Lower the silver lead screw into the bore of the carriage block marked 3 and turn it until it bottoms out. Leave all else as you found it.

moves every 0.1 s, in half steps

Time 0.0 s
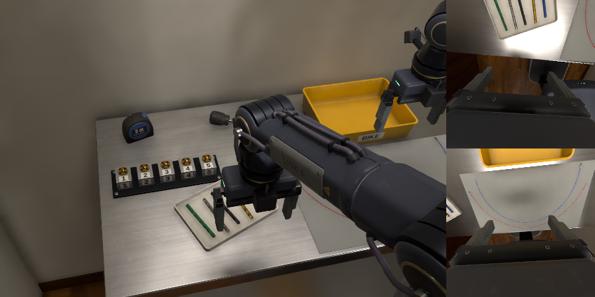C547 R596655415500600500597500523110e661582373 L516662360500600500597500523110e551577295

R502498499 L502498499500500500460
L498502507500498500460
L491508517498494499460
L479518535495490497500
R501500498 L472526552493486498500
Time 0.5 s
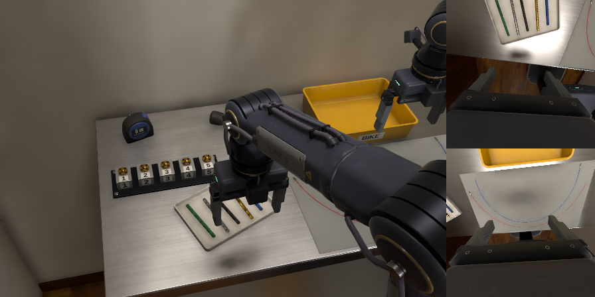C547 R596655415500600500597500523110e661582373 L513665366502600497596499528092e547577301

L465532565491482498460
L462534570491482498460
L460534570493480496466
L459534573493480496500
L461534572493480498500
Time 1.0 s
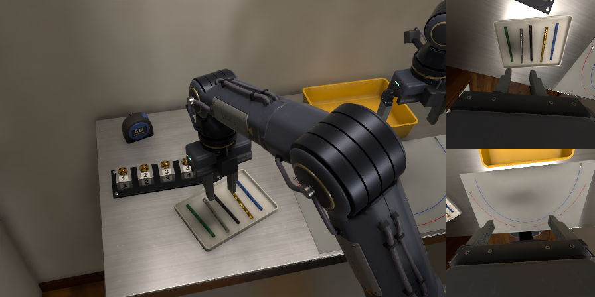C547 R596655415500600500597500523110e661582373 L501675385507599489589499546036e533584326

L466532567493482498500
L473524550493486498500
L481516535496490499500
L491508519
hold
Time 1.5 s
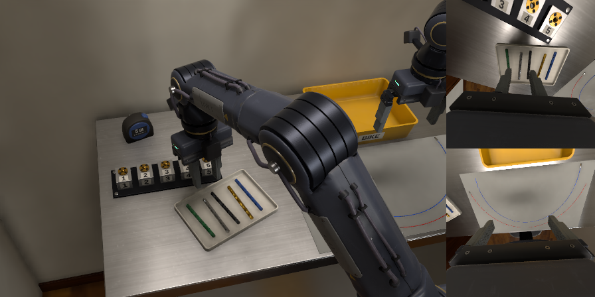C547 R596655415500600500597500523110e661582373 L496680396510598485584500554036e527593341

L502498499500500500500
hold
L502498499500500500480
L501510498
L503528495
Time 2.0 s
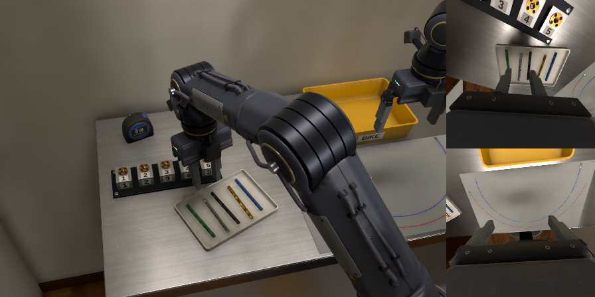C547 R596655415500600500597500523110e661582373 L495682396510598485584500554036e527593342

L506546492
L506562492
L506560492
L505544494
L503530497
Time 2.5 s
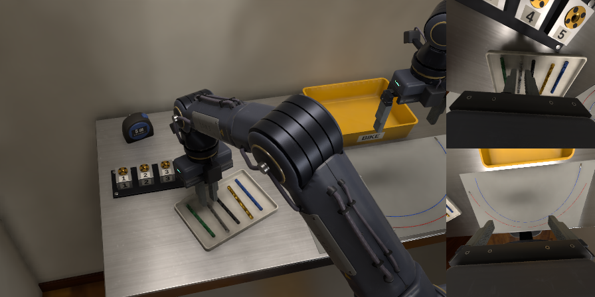C547 R596655415500600500597500523110e661582373 L496696394510598485584500554016e524597345

L501522498
L503514497
L504504499
hold
L502498499501498502484
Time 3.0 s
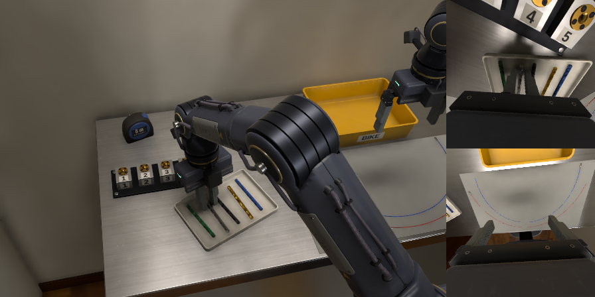C547 R596655415500600500597500523110e661582373 L496700394510598485584500554016e523598346

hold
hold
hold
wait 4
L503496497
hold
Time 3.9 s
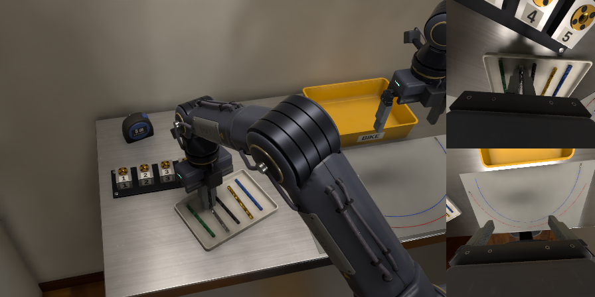C547 R596655415500600500597500523110e661582373 L497699394509599485584500555007e524598346

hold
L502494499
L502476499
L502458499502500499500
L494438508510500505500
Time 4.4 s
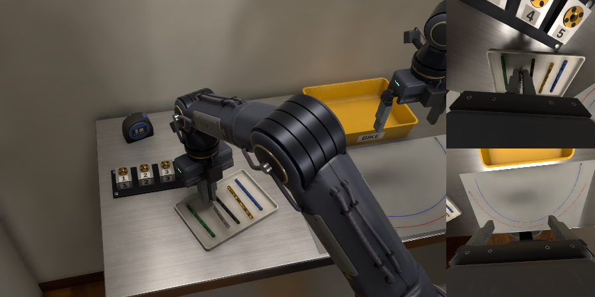C547 R596655415500600500597500523110e661582373 L496695394509599486584500555008e525596344

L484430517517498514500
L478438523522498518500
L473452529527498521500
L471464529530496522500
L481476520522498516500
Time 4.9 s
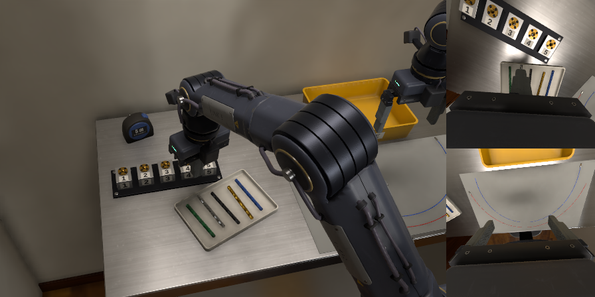C547 R596655415500600500597500523110e661582373 L489680402491599510582502557000e530588335

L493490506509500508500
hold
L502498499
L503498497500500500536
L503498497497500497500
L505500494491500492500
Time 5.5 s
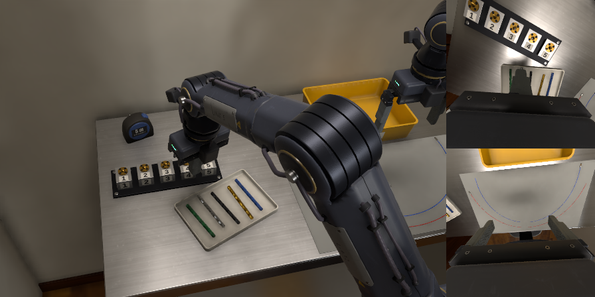C547 R596655415500600500597500523110e661582373 L489679402490599510582502557005e530588334

L508500493484500488500
L512500490481498485500
L513502488478498482500
L511502486476498482500
L511500488476498482500
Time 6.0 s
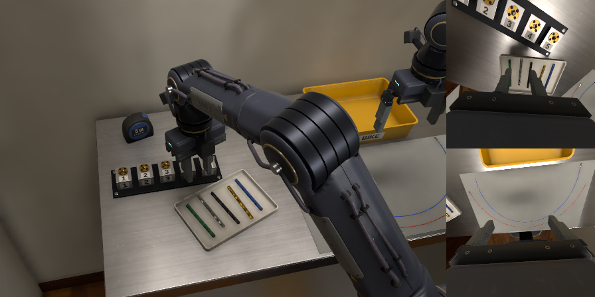C547 R596655415500600500597500523110e661582373 L491680400505600492582501558036e527593342

L509500489479498485500
L508500491484500488500
L507498494489500493500
hold
L503498497499500498500
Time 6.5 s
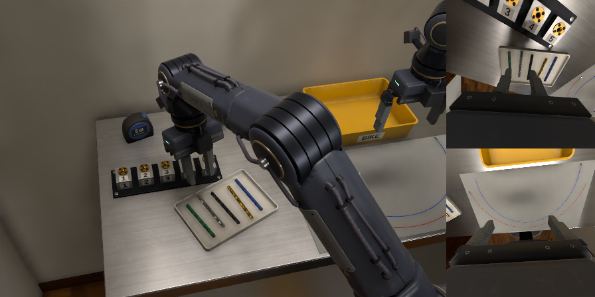C547 R596655415500600500597500523110e661582373 L492680398514597479581500558036e525598348

hold
hold
L505516496500500500483
L506536492
L507556489
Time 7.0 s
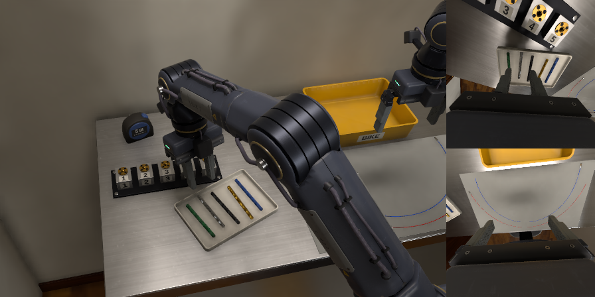C547 R596655415500600500597500523110e661582373 L493685397515597479581500558036e524599348

L511564488
L510552491501500502500
L506538492
L503526495
L501520498
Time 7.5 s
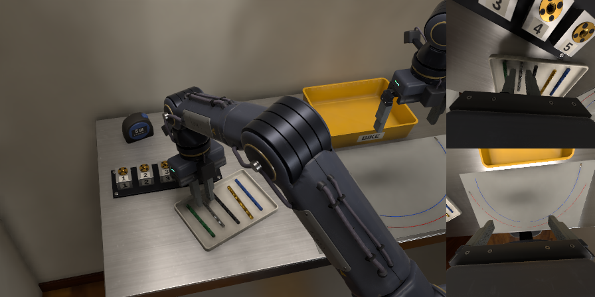C547 R596655415500600500597500523110e661582373 L494698395515597479581500558019e522602350

L504510499
hold
hold
L502496499500500500481
hold
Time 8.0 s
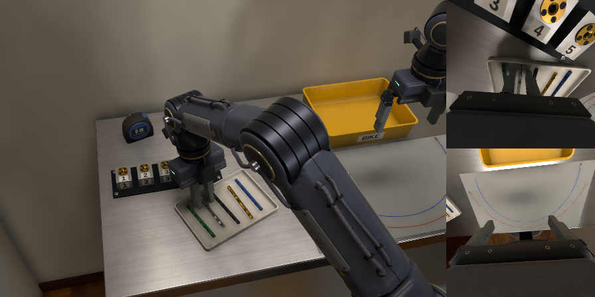C547 R596655415500600500597500523110e661582373 L494699395515597479581500558018e522603350

hold
hold
hold
hold
L501480498
L500458500502500501500
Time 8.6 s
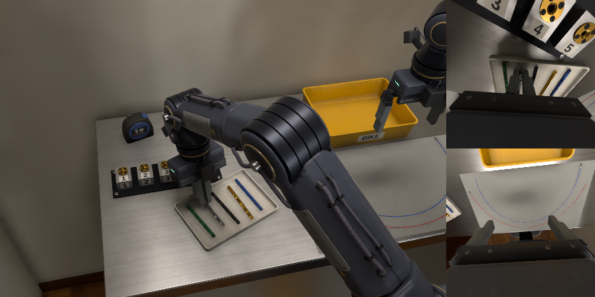C547 R596655415500600500597500523110e661582373 L494697395515597479581500558007e522602350

L494436508509500508500
L486430517516498512500
L480440523522498518500
L474454526528498523500
L476466526528498523500
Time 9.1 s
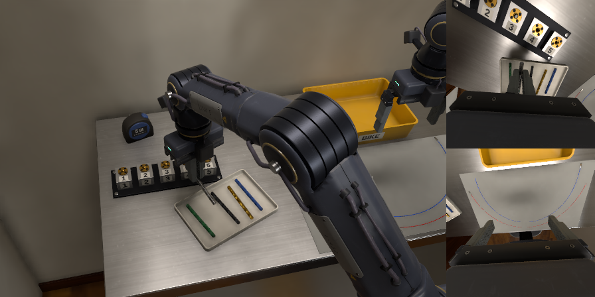C547 R596655415500600500597500523110e661582373 L489682401499600498580502560007e527593342

L477468528530498524500
L476472526530498524500
L476472524530496524500
L479474521530496522500
L481474520530498522500
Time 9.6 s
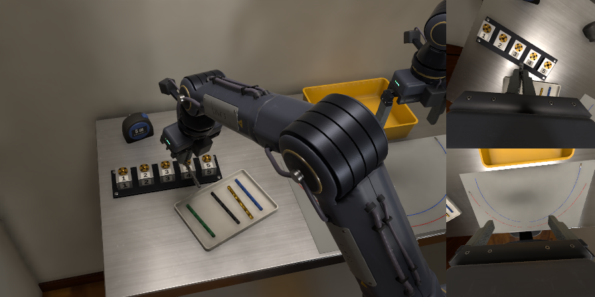C547 R596655415500600500597500523110e661582373 L482675408477594525578503563007e531587333

L482474522530498524500
L481476520528498525500
L480478518528498525500
L482478518530496524500
L484480517530496524500
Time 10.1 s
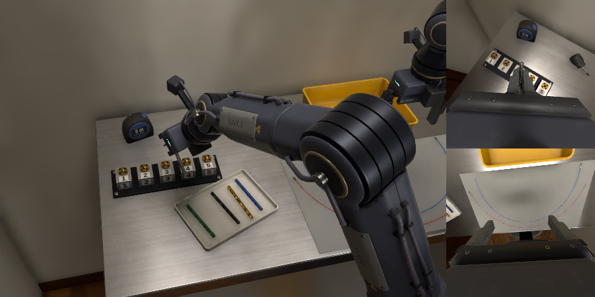C547 R596655415500600500597500523110e661582373 L476669414456576548576503565007e536583329

L486482515528498523500
L489488514524500518500
L495492510519500513500
L494492508516498512500
L492488507517496514500
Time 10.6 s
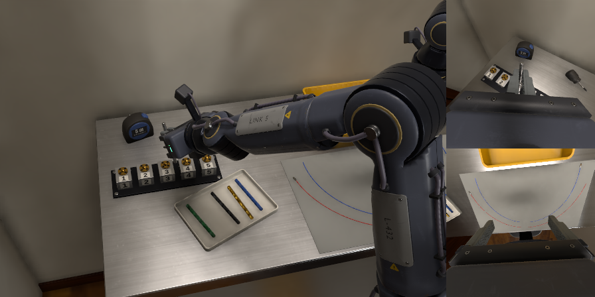C547 R596655415500600500597500523110e661582373 L473667417445558560575501566007e550582342

L488486508522496518500
L486488510528498523500
L490498507528498525500
L494508500525496522500
L500512494520496517500
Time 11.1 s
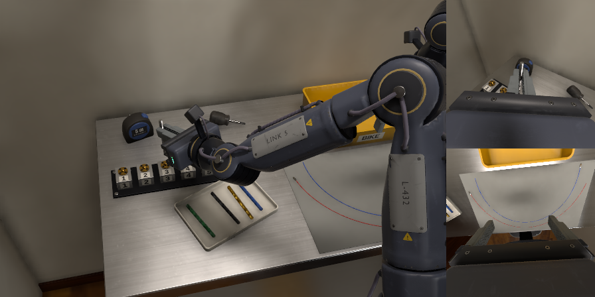C547 R596655415500600500597500523110e661582373 L471667419435531569573500568007e565594367

L503512491512498511500
L504508493506500505500
hold
hold
hold
L503508497
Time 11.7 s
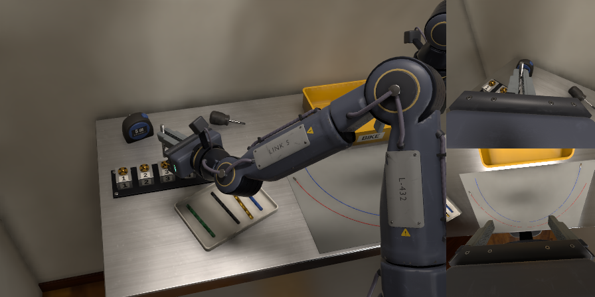C547 R596655415500600500597500523110e661582373 L471669418434526570573500569007e566598372

L502516493
L502516493e501520518
L503514495e503518516
L501510498e499512511
L501508498e495508506
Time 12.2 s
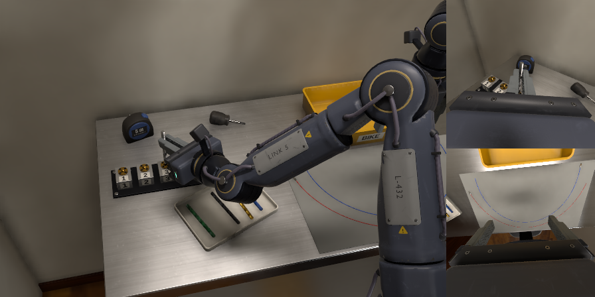C547 R596655415500600500597500523110e661582373 L471673417434526570573500569007e566602375

L501506498
L502506499
L502504499500510500500
L502504499500520500500
L502504499500528500500
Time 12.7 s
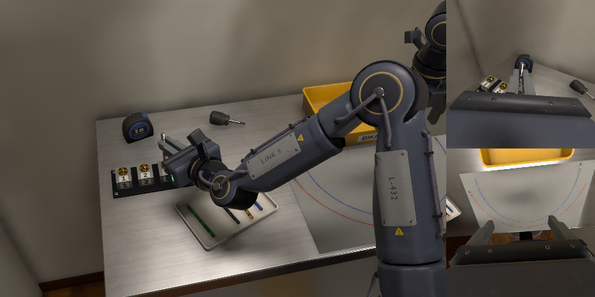C547 R596655415500600500597500523110e661582373 L471674417439525575578500563007e561602374

L502504499498532501500
L502502499498536501500e445506489
L502502501498538499500
L502502501498536499500
L502502501498536501500
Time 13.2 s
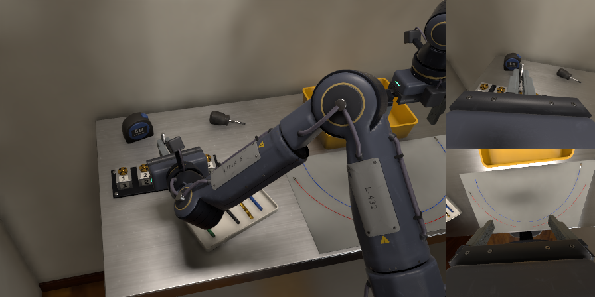C547 R596655415500600500597500523110e661582373 L471674417466525591594500535007e546603370

L502502501498536501500e454526499
L502502501500536500500
L502502501500536500500
L504502501498536501500
L504502501498536501500
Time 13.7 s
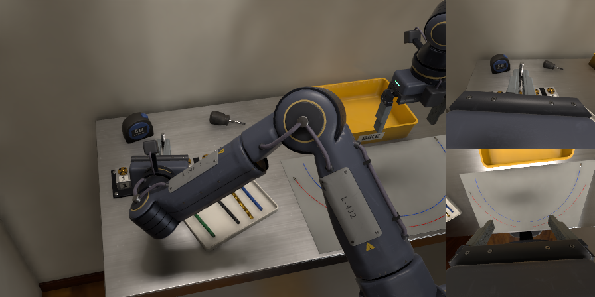C547 R596655415500600500597500523110e661582373 L471674417498525597600500502007e533610369

L504502501498536501500
L504502501498536501500
L504502499499538502500e458546498
L504502499501538502500
L504502501500536500500e456542486
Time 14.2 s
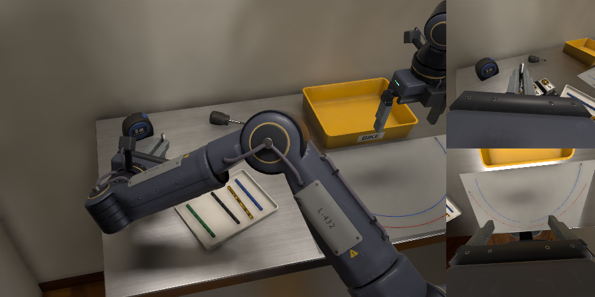C547 R596655415500600500597500523110e661582373 L471674417532525591594500467007e521621367

L504502501498534501500e454536478
L504502499498536501500e453536470
L504502499498530501500e458534473
L504502499499522502500e468526478
L504502499499512502500
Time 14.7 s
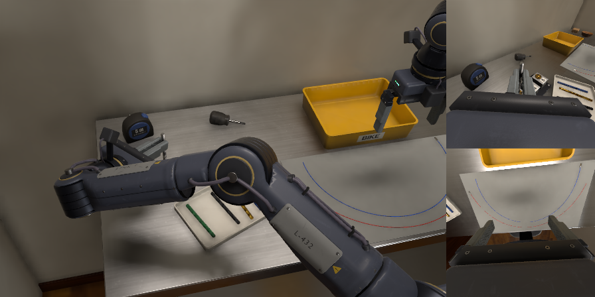C547 R596655415500600500597500523110e661582373 L471675417556526579581500442007e510629360

hold
hold
L504502499498502501511
hold
hold
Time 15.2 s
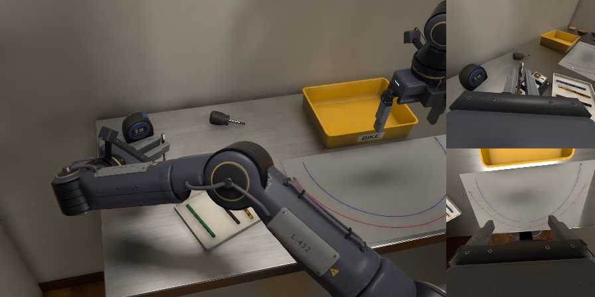C547 R596655415500600500597500523110e661582373 L471675417558526577580500440018e509630359

hold
hold
L502496499493500506500
L502496499487500512500
L504496499478500517500
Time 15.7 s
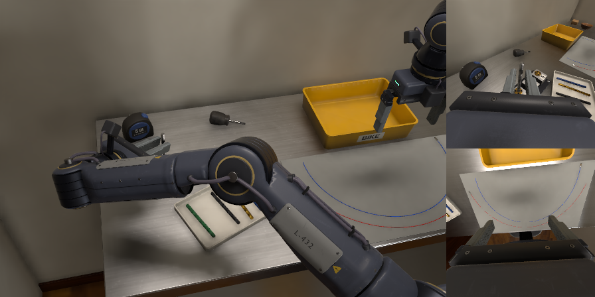C547 R596655415500600500597500523110e661582373 L472675417556535575580500440018e511629360

L504496499473500521500
L502498499470500524500
L502498499470500524500
L504496499470500524500
L503498497471500523500
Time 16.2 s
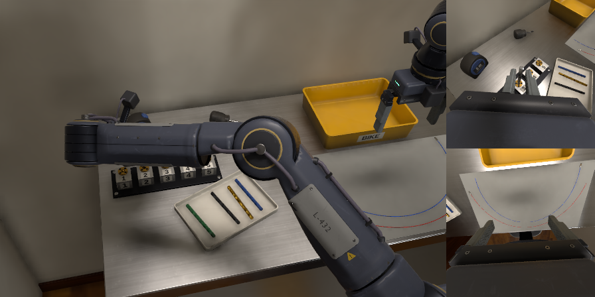C547 R596655415500600500597500523110e661582373 L472675417545566560580500440018e519621365

L501498498471500523500
L502496499470500524500
L502496499470500524500
L504498499470500524500
L502498499470500524500
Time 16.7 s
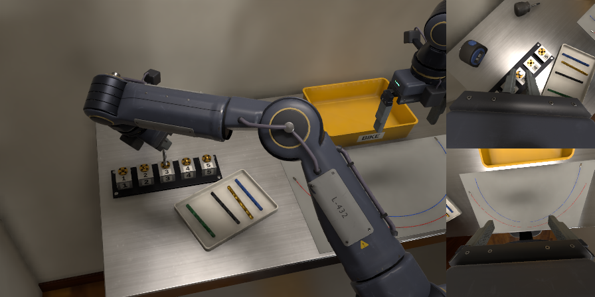C547 R596655415500600500597500523110e661582373 L471675417528588538580500440018e529618371

L504496499470500524500
L501496498470500524500
L501496498471500523500
L502498499471500523500
L504496499471500523500
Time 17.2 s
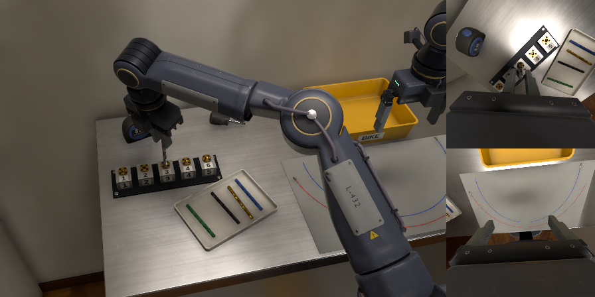C547 R596655415500600500597500523110e661582373 L471674417508599511580500440018e537620377

L503498497474500518500
L501496498483492511500
L501498498492456507500
L504498499499420502500
L504498499500402500500
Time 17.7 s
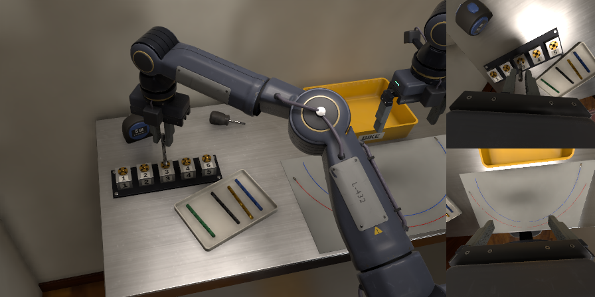C547 R596655415500600500597500523110e661582373 L471674417499600500597501477018e541623381

L501498498500396500500
L501498498502396499500
L503498497502398499500
L504498499500396500500
L502498499500404500500
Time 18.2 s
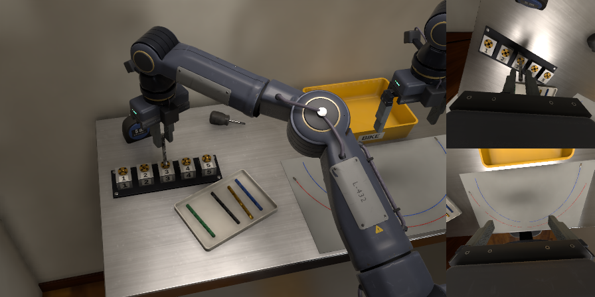C547 R596655415500600500597500523110e661582373 L471674417499600500573501568018e541625382

L502498499502442499500
hold
L503498497500496500500
L503498497500500500482
hold
L502496499
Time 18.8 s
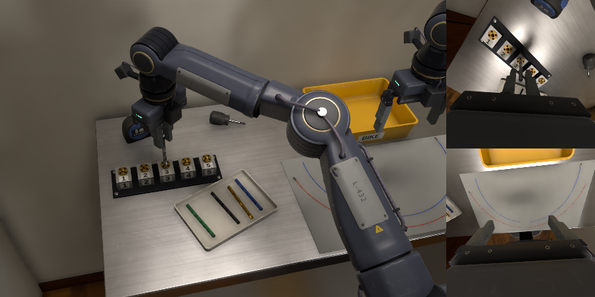C547 R596655415500600500597500523110e661582373 L471674417500600500561500579018e541625382

hold
hold
hold
hold
hold
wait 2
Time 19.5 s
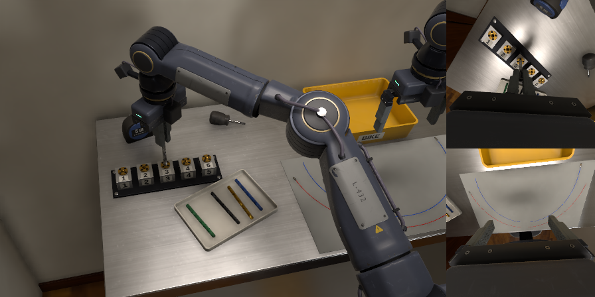C547 R596655415500600500597500523110e661582373 L471674417500600500561500579007e541625382

L501498498500544500500
L501500498500590500500
L503500497500606500500
L504500499500606500500
L502500499498606501500
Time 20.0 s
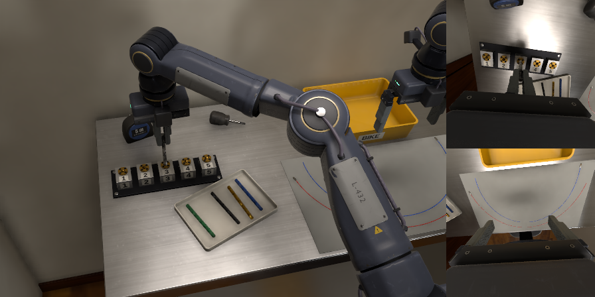C547 R596655415500600500597500523110e661582373 L471674417500600500598500518007e541624381

L501500498500606500500
L501500498500606500500
L502500499501604502500
L501500498501606502500
L502500499501608502500
